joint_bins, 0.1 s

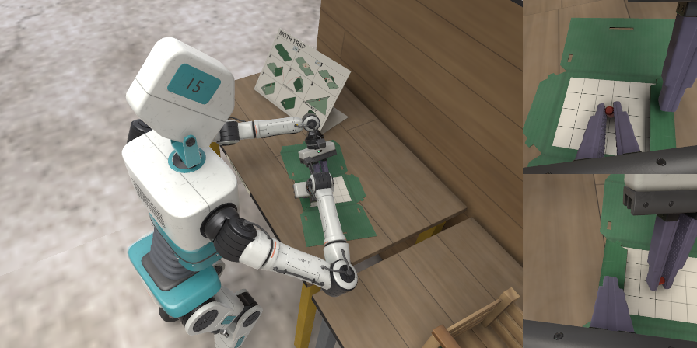R joints 50 43 -58 114 -114 73 -2, 464 -81 33, 24 44 -87, 88 -48 0, 0. L joints 63 -4 -48 43 -107 84 -70, 548 -100 20, -14 -55 -82, -97 25 -1, 13. Torso joints 317. Base. Camera -267 -747 1284, 40 51 -76, 78 -63 -1

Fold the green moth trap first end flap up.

128 128 128 128 128 128 128 1 128 128 128 128 128 128 128 17 128 128 128 128
